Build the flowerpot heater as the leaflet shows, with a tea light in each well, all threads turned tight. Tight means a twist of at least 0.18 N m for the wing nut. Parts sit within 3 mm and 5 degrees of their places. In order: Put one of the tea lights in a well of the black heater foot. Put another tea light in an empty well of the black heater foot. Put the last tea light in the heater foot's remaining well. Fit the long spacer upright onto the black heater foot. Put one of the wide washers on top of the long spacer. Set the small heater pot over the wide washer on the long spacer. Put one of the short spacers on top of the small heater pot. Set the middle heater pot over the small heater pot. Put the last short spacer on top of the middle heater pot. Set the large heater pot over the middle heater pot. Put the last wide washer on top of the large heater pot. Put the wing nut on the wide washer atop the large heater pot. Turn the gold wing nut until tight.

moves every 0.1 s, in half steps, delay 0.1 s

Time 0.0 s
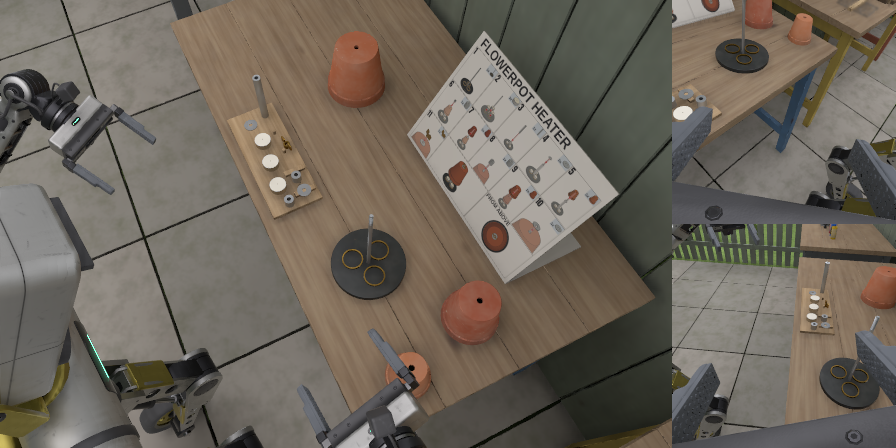C564 R494684290454535581579475556110e489719208 L401707383577547457450502413110e314723370

hold
B505500494
B516500479
B528499461
L507502502 B536498450
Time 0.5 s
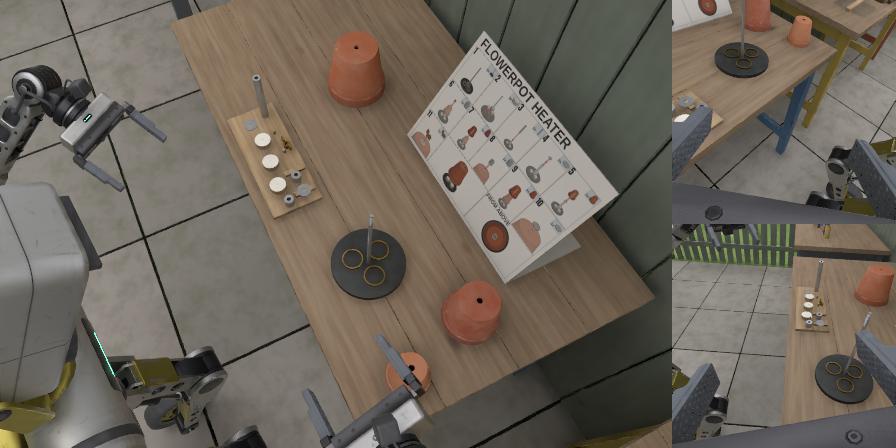C564 R498684287457535583581475552110e490719207 L409707385575547454447502415110e318723373

R504502499 B537498450
B530499460
B516500478
hold
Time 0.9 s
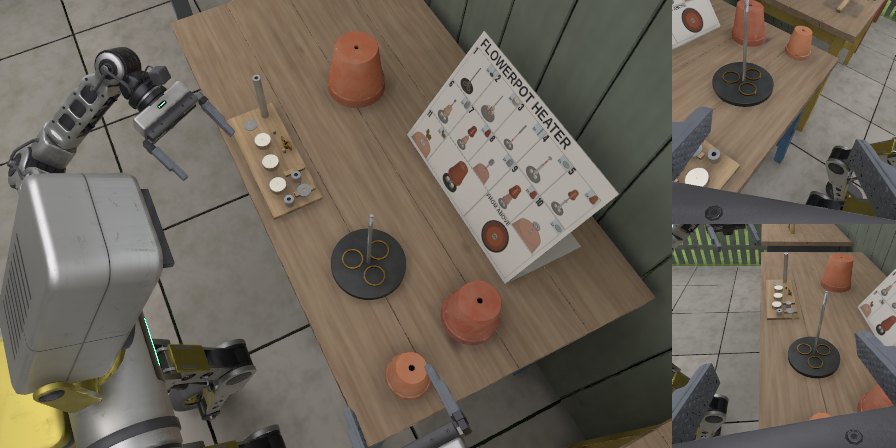C564 R512685280469535588588476541110e492719201 L437707388568548444436502424110e346723390

R494498500 L493498498
hold
hold
hold
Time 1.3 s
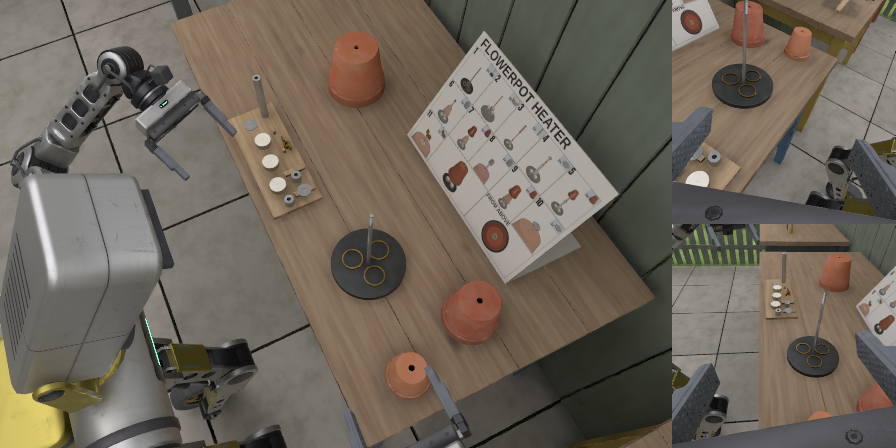C564 R511684279469535588588475541110e492719200 L437707388568547444436502423110e348723391

hold
L477506513500496500500
L451514529501492502500
L428520542501490502500
L418526550501488504500
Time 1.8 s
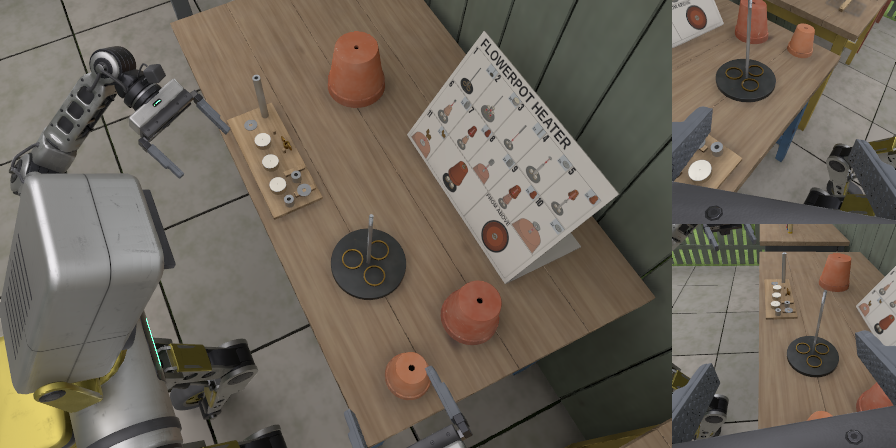C564 R511684279469535588588475541110e492719200 L431708391569548446438502421110e346725387

L419536558500482506500e466504455
L430546565500476506477e460490457
L453556567503472507500e471498464
L477564569504466509460e487508471
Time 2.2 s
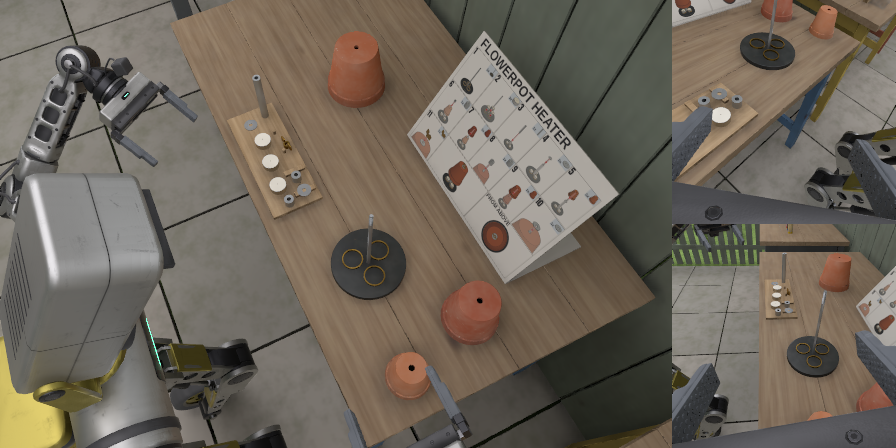C564 R511684279469535588588475541110e492719200 L414716403575550456449500414109e340727377

L501568564504464509480
L519570557503464507481
L544568548503464507500
L563564536503466507500
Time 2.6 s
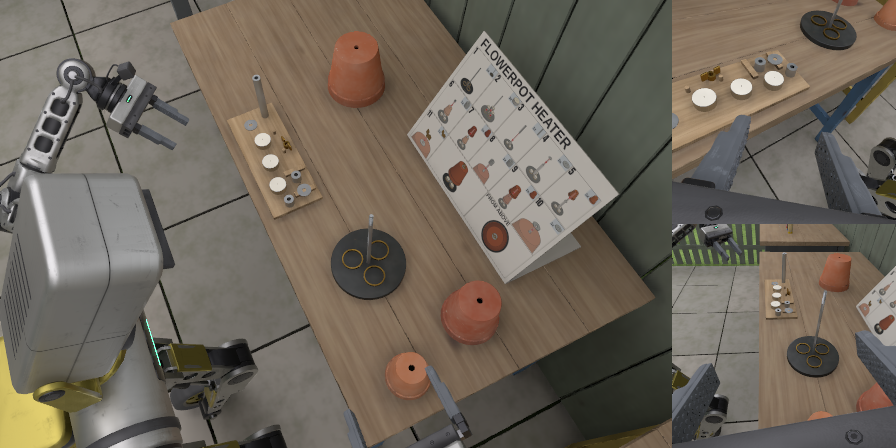C564 R511684279469535588588475541110e492719200 L413731417580556477473499404050e338730372

L582552520503470507500
L596540505502476506500
L600528494501484504500
L596522489501488502500
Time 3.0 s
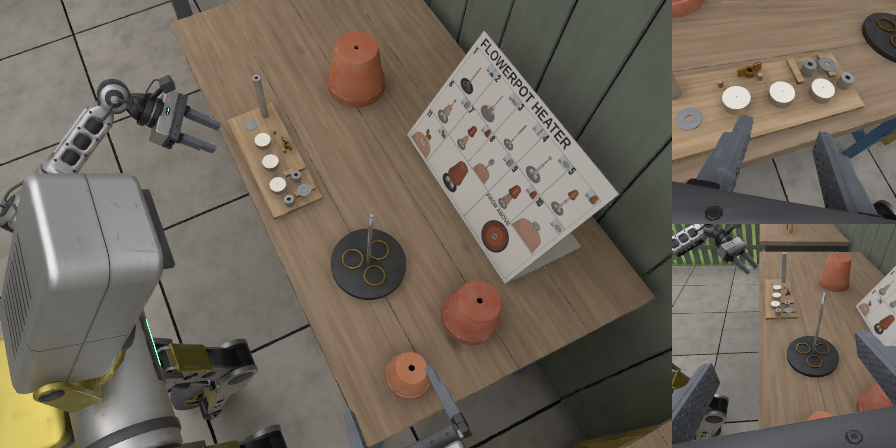C564 R511684279469535588588475541110e492719200 L430743422580560496495500400050e342733373

L573514490501490502500
L547508493500494500500
L524502495
L507498497500498500500
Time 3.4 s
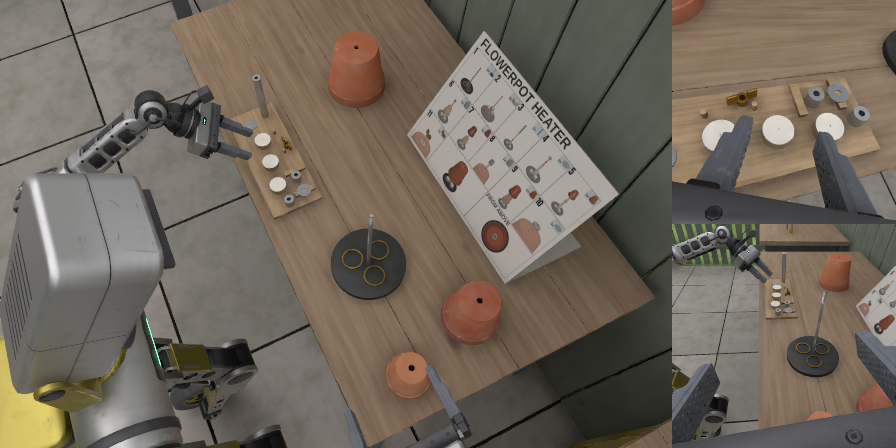C564 R511684279469535588588475541110e492719200 L446747421579562502502500400050e347734379

hold
L500500500
L504504500
L517518500
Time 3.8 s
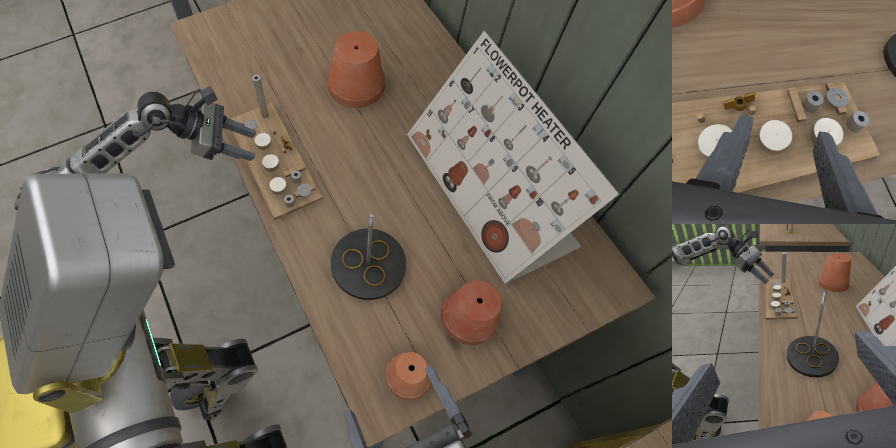C564 R511684279469535588588475541110e492719200 L447747420579562503503500400050e347734380

L529532502
L535540502
L533544503
L522540502
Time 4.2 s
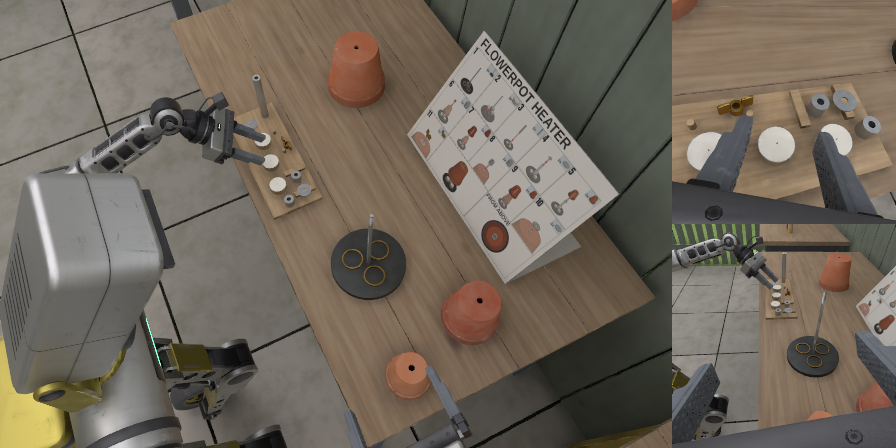C564 R511684279469535588588475541110e492719200 L452753421579562503503500400050e350735381

L511534500
L504530499
L500524500
L500516500
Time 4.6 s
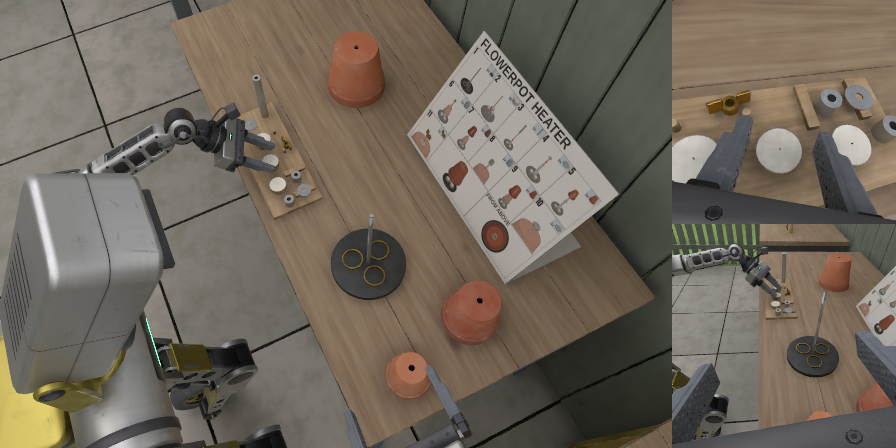C564 R511684279469535588588475541110e492719200 L456761421579562503503500400050e352737381

L500506500
hold
L500500500500500500483
hold
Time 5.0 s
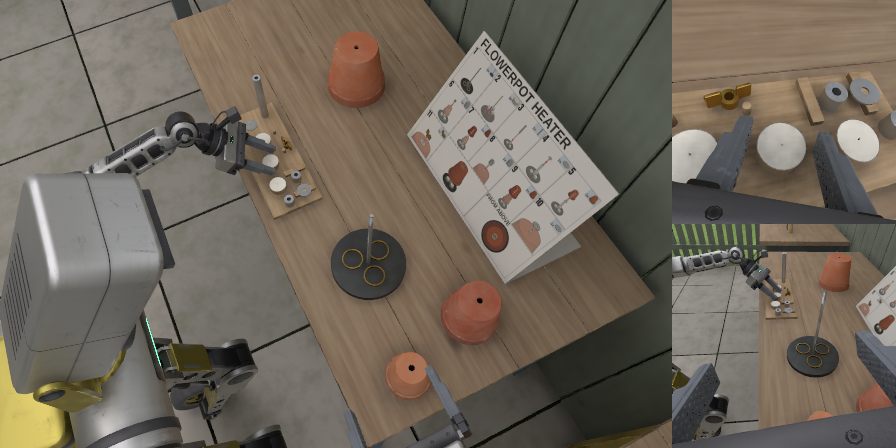C564 R511684279469535588588475541110e492719200 L456763421579562503503500400050e352738380

hold
hold
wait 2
L500478500
L501456497500502500500
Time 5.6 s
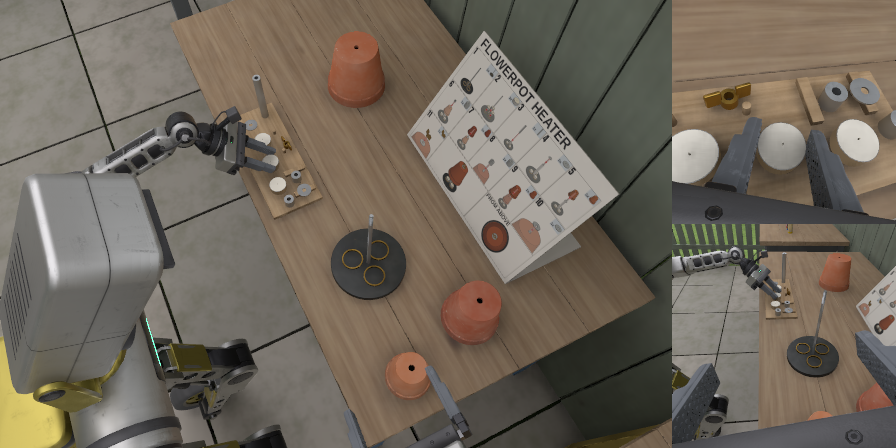C564 R511684279469535588588475541110e492719200 L456763421579562503503500400037e352738380

L512450481500506500500
L524458461500510500500
L539472438500518500500
L550484422500524500500
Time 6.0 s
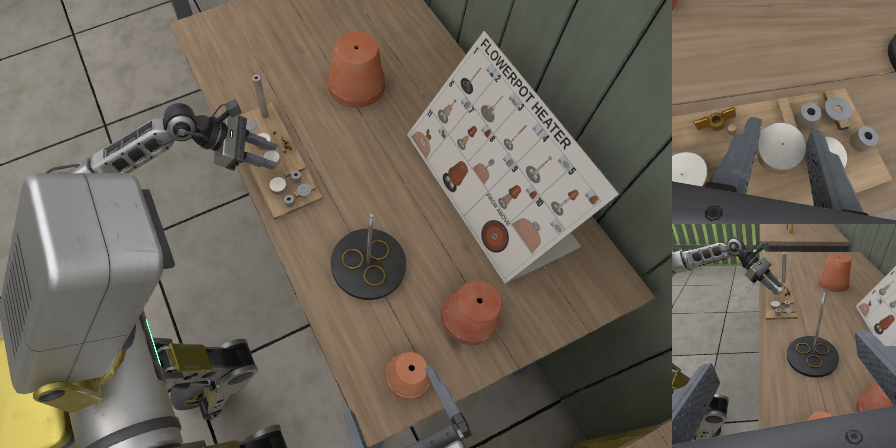C564 R511684279469535588588475541110e492719200 L458754417579562500499500400037e353735384

L553490414500526500500
L552492412499526498500
L553492414499526498500
L553490414498524501500e553510523
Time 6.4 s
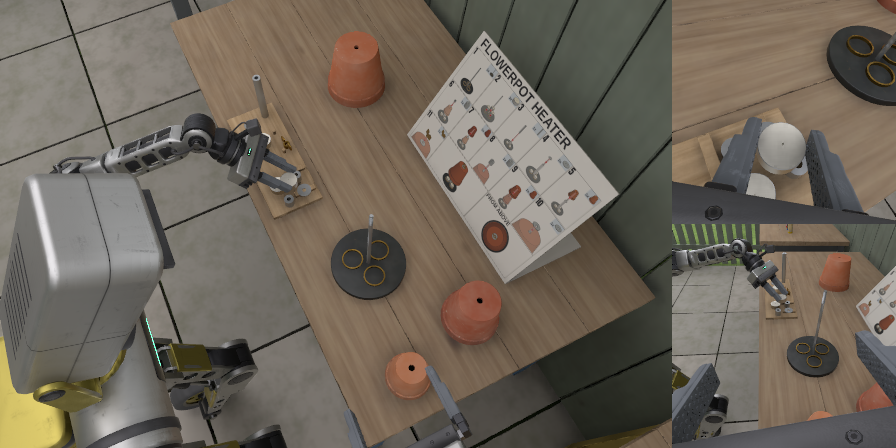C564 R511684279469535588588475541110e492719200 L470751398577562485480501402037e359735390

L551490415500526500500e563514519
L551492415500526500500e567518513
L554496416500524500500e574522504
L556502421500522500500
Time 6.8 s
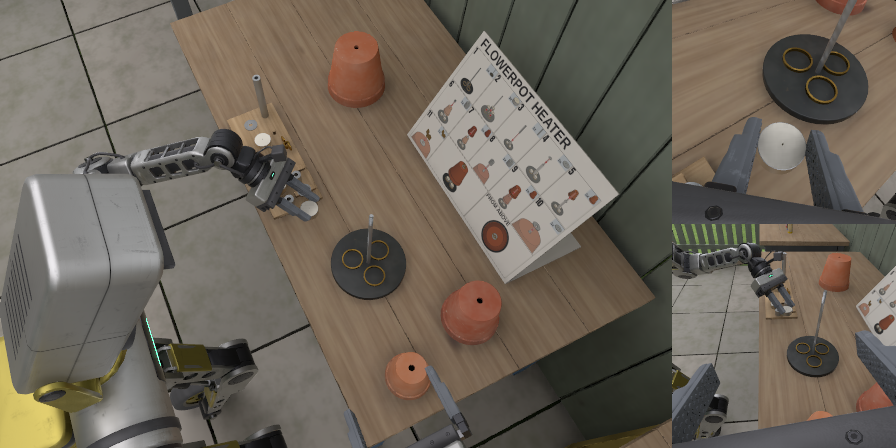C564 R511684279469535588588475541110e492719200 L481749379573562470462500408037e373737394

L554514435500516500500
L552526451499508498500
L541530467499504498500
L531526480
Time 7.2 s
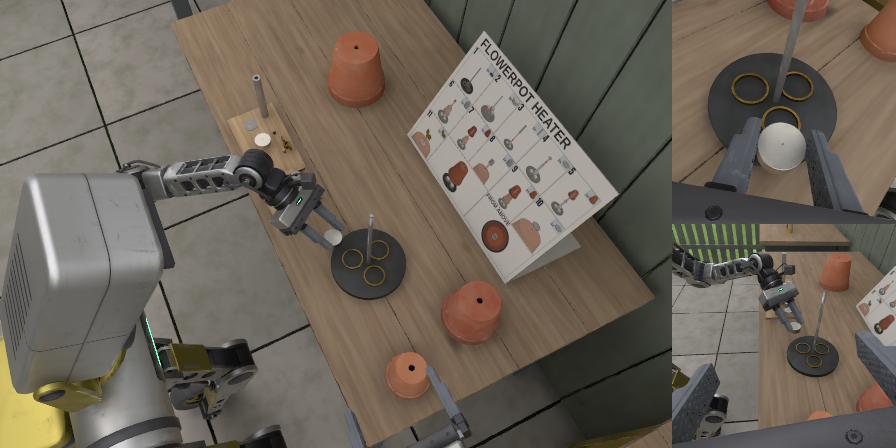C564 R511684279469535588588475541110e492719200 L493752364569562461451500413037e388743392

L515514490
hold
hold
hold
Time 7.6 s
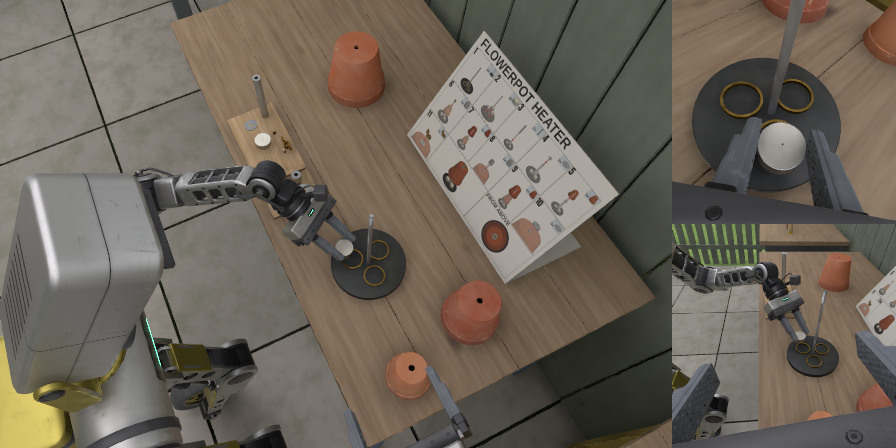C564 R511684279469535588588475541110e492719200 L498755361569561461450501413037e392745389

hold
hold
L512510493
L526522488
L524524489
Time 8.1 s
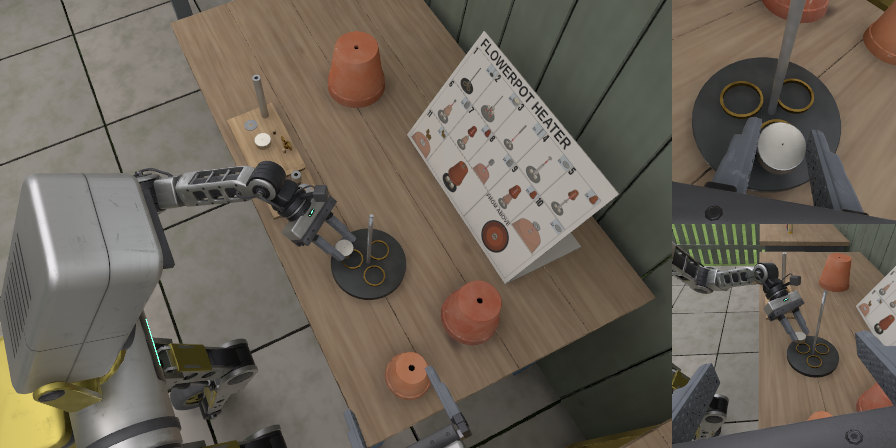C564 R511684279469535588588475541110e492719200 L498756361569561461450501413037e392745389

L514520492
L505516496
L500516500
L500510500
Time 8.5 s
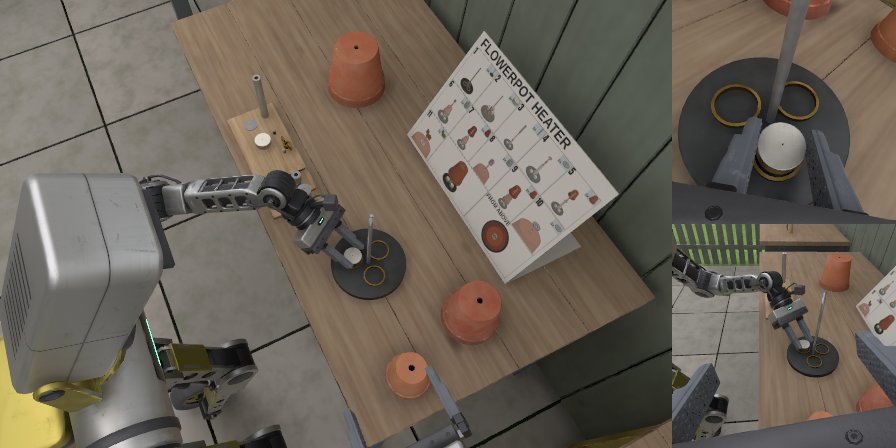C564 R511684279469535588588475541110e492719200 L502761359569561461450501413037e395747386

L500504500500500500510
L500502500500500500507
hold
hold
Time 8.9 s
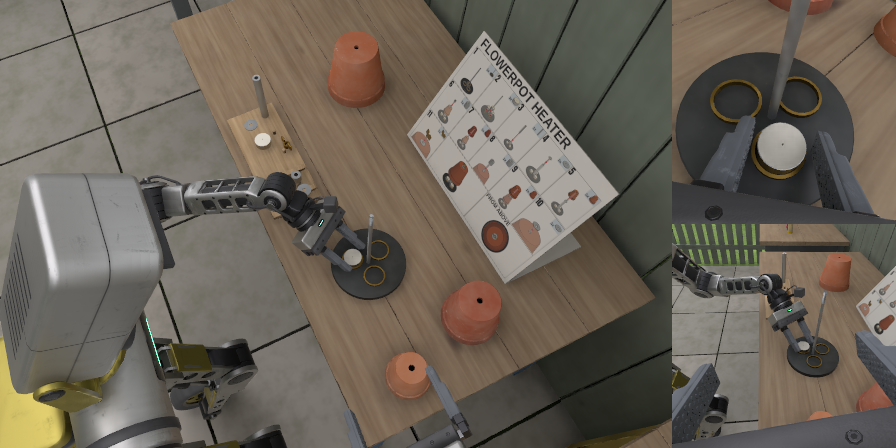C564 R511684279469535588588475541110e492719200 L502762359569561461450501413043e395747386

hold
hold
L491476505
L481450511
L460438526500498500500
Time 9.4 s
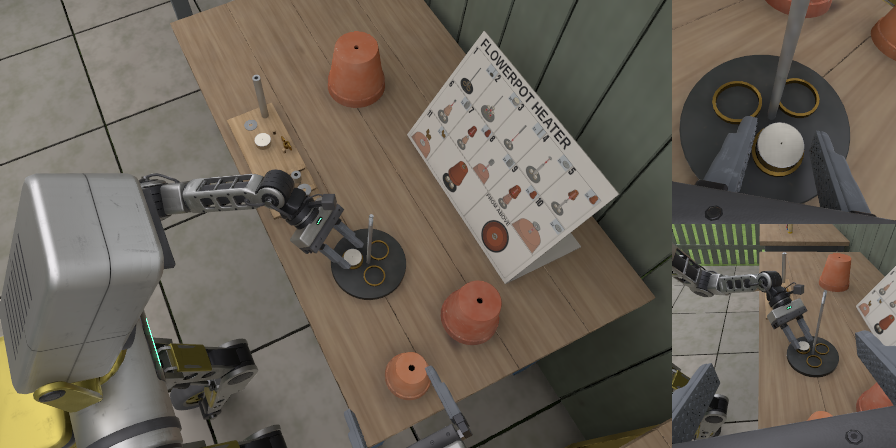C564 R511684279469535588588475541110e492719200 L501759360569561461450501413044e394747387

L442436539e454472532
L441428548498494501500
L451420552498490501503
L458416554500488500500
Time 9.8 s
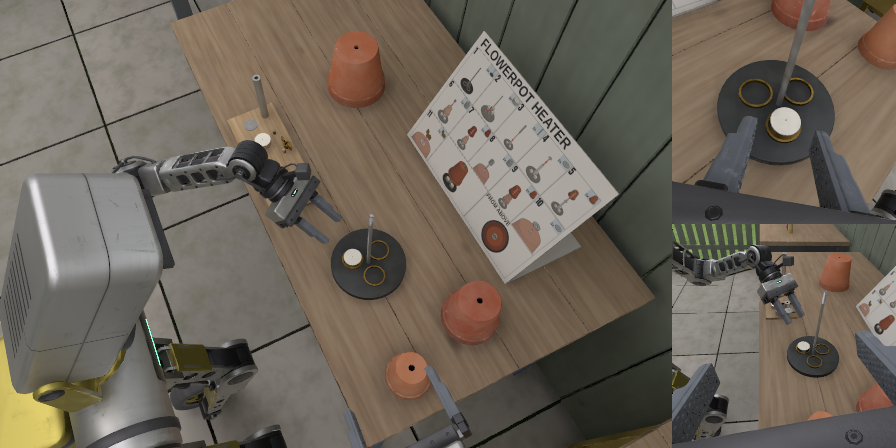C564 R511684279469535588588475541110e492719200 L489743369570561463454500411044e386740394

L461414555500486500500
L461414555501486502500
L460414558500488500500e482458526
L460414558500488500500e482462522
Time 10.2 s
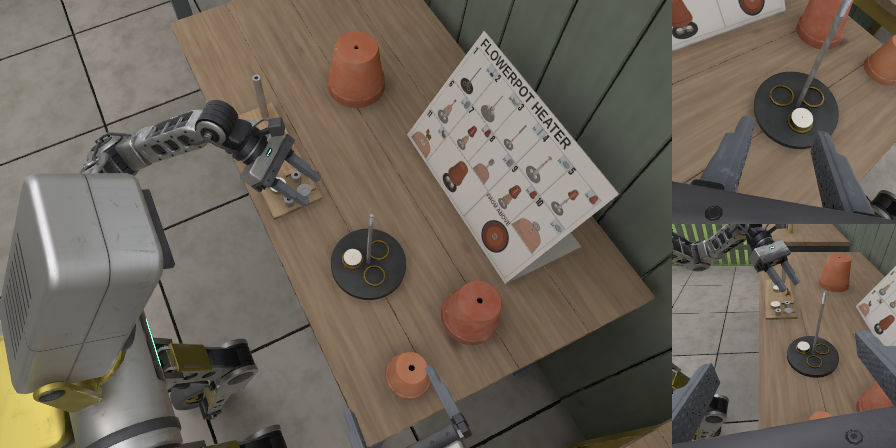C564 R511684279469535588588475541110e492719200 L480724381573562471463500407047e380730402

L458420559500486500503e481464518
L453432567500484500500e476472511
L447452575500482500500e474490499
L443488581500480500500e473518480
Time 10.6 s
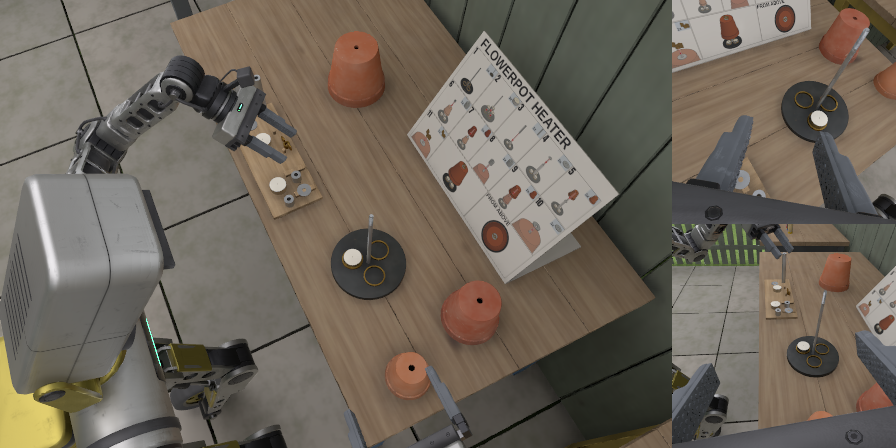C564 R511684279469535588588475541110e492719200 L470708396576561479474500403050e375723405

L442524584500480500500
L448556577500482500500
L453576569501484502500
L456586564501484502500
